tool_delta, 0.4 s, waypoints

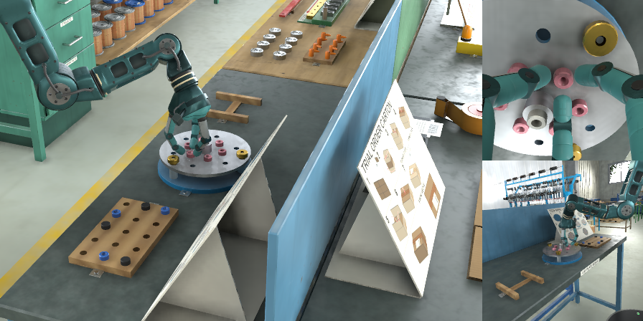R -109 864 1543, 0 100 0, -73 0 69, 26, tips 0 -21 152, 19 11 152, -18 11 153. Base. Camera 940, 1 50 86, 100 -1 0

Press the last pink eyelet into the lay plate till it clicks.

R500500496500500500487t500506500i494497500m506496500 B500500500
